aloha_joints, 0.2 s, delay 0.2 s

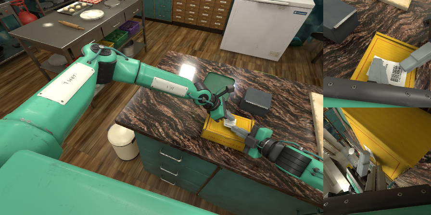R joints 39 64 -73 120 13 -15 -16, 538 -173 1013, 63 66 -41, -58 4 -81, 0. L joints 82 13 -110 85 -78 17 -23, 598 -159 1005, 12 -77 -63, -99 -14 -1, 0. Torso joints 786. Base. Head 17 51. Camera 128 20 1571, 60 18 -78, 29 -96 0
[1.428, 0.234, -1.924, 1.481, -1.359, 0.304, -0.404, 0.00, 0.688, 1.114, -1.274, 2.101, 0.220, -0.257, -0.278, 0.00, 0.786, 0.000, 0.000, 0.000, 0.291, 0.887]

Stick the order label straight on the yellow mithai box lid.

[1.421, 0.231, -1.925, 1.473, -1.358, 0.309, -0.410, 0.00, 0.694, 1.115, -1.279, 2.101, 0.226, -0.257, -0.279, 0.14, 0.785, 0.000, 0.000, 0.000, 0.291, 0.886]
